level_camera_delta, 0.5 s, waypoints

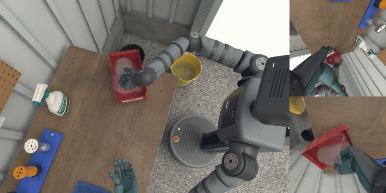R -78 833 368, -57 40 72, 8 90 -44, 0, tips 16 41 123, 21 55 125, 4 52 126, -13 56 120, -28 62 109. L -105 742 -26, -38 -20 90, 3 -98 -21, 96, tips 15 36 107, 21 -129 107, 4 -131 108, -12 -131 104, -31 -125 83. Camera 1021, 1 96 29, 100 -1 0

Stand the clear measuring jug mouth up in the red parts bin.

R506469519461514503500t502526487i499486494m500490494r500499500l500499500 L500500500500500500500t500500500i500500500m500500500r500500500l500499500
